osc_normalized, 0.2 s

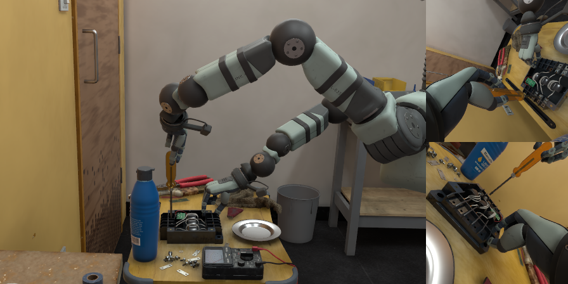R 523 266 31, 22 22 -95, 64 70 31, 7, tips 13 25 104, 13 51 106, 6 38 53, -9 36 46. L 542 389 210, 18 8 -98, -53 85 -3, 16, tips 12 -25 104, 20 -51 105, 5 -56 105, -9 -36 47. Camera -260 1230 566, 61 -75 -26, -77 -63 3

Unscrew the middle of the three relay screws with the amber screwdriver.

[0.000, 0.000, 0.000, 0.000, 0.000, 0.000, 1.00, 0.000, 0.000, 0.000, 0.000, 0.000, 0.000, 0.000, 0.000, 0.000, 0.000, 0.000, 0.000, 0.001, 0.001, -0.016, -0.001, -0.002, -0.039, 0.98, 0.000, 0.000, 0.000, 0.000, 0.000, 0.000, 0.000, 0.000, 0.000, 0.000, 0.000, 0.000]
